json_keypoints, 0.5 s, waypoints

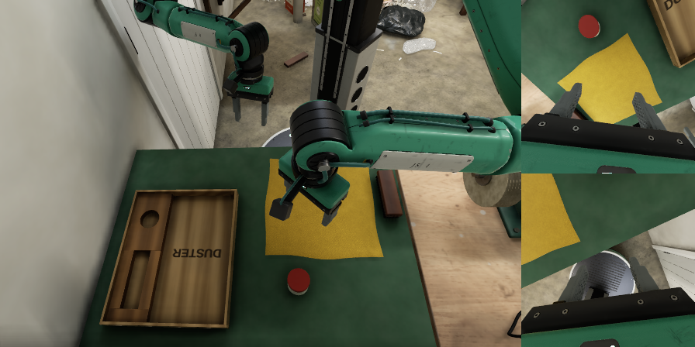R 347 37 106, 21 12 -97, 50 -87 0, 65. L 472 349 210, 0 0 -100, 0 -100 0, 80. Base. Camera 678 488 732, -31 -42 -86, -72 69 -7
{"right": {"points": [321.7, 22.3, 222.8, 326.1, 73.6, 106.4, 368.3, -0.1, 106.5]}, "left": {"points": [472.6, 349.2, 330.0, 472.2, 299.0, 210.1, 472.1, 399.0, 209.9]}, "base": [0.0, 0.0, 0.000]}

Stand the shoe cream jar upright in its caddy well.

{"right": {"points": [320.8, 21.8, 222.9, 325.4, 73.1, 106.5, 367.6, -0.6, 106.7]}, "left": {"points": [470.9, 348.3, 330.8, 470.8, 298.2, 210.8, 470.7, 398.2, 210.8]}, "base": [18.5, 14.4, -0.063]}
